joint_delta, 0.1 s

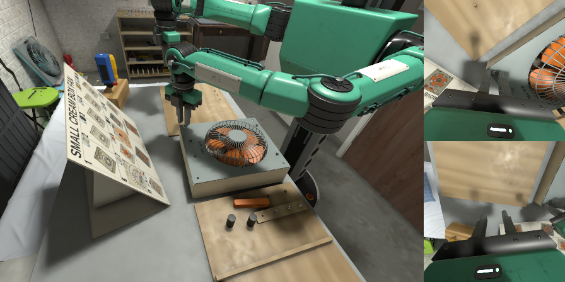R joints 96 60 -86 106 -85 98 -133, 559 -340 1014, 0 0 -100, 3 100 0, 35. L joints 85 -3 -87 68 84 -91 95, 615 -135 903, 0 0 -100, -41 91 0, 18. Torso joints 586. Base. Camera 882 344 1302, -48 -57 -66, -81 59 8

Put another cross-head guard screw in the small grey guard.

R500499500500500500501500 L514542515552512479473500 B500500500
